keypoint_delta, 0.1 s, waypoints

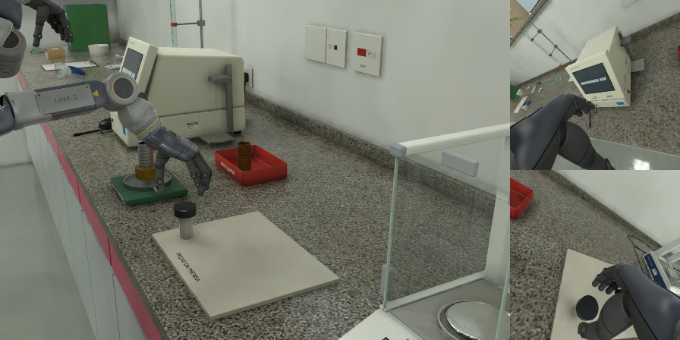R -159 429 1068, -1 100 0, 100 1 6, 64, tips 16 7 125, 21 86 126, 4 86 126, -13 87 121, -27 89 109. L -561 180 1547, 0 100 0, -48 0 -88, 96, tips 15 12 123, 21 -106 124, 4 -106 125, -13 -107 122, -28 -104 102. Base. Camera 550, 0 35 94, 100 1 0

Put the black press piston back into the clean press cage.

R506508488505500496495500504t500500500i500501500m499500500r500501500l500500500 L500500500499500500499500500 B501500500
